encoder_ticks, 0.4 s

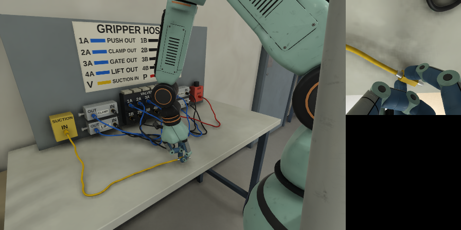R joints -14 30 128 -30 23 153, 326 45 27, -7 -18 -98, -35 -92 20, 18, tips 0 27 99, 12 3 142, -11 2 143. Torso joints 281. Base. Camera -83 405 413, 72 -58 -37, -63 -78 -1
1891,2395,3509,1712,2310,3787,18,0,27,99,12,3,142,-11,2,143,281,0,0,2048

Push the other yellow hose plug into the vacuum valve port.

1891,2377,3512,1729,2324,3768,3,0,27,99,-2,2,135,3,1,135,281,0,0,2048
